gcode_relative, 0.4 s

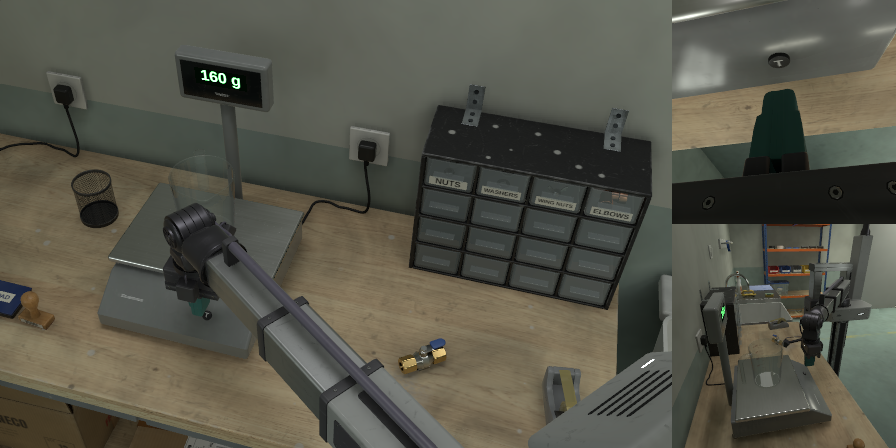R 587 -387 117, 0 0 -100, -100 -1 0, 0. Base. Camera 128 422 1166, 19 -70 -69, -96 -27 2

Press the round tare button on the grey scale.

G91 G1 X-0.1 Y-1.0 Z-27.3
